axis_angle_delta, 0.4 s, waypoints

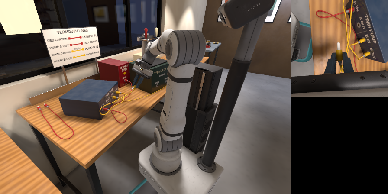R -10 -328 159, 39 -21 -90, 30 -89 34, 14. Base. Camera 443 286 507, -57 -66 -49, -76 65 0

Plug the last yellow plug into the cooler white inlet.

position: -9.1 -1.1 -0.2; rotation: -0.05 -0.01 -1.00 27.0; gripper: 0.0
base: 0.0 0.0 0.0
